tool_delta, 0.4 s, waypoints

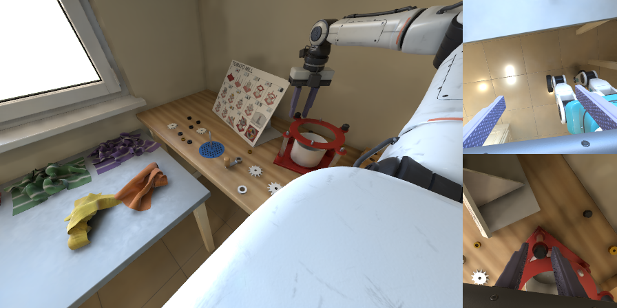R 269 308 568, 0 100 1, 100 0 -2, 42. L -323 157 -146, 0 100 0, 70 0 72, 128. Base. Head -46 43. Camera 465, 0 68 73, 100 0 0

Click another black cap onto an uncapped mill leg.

R487524451500502508500 L500500500 E500500
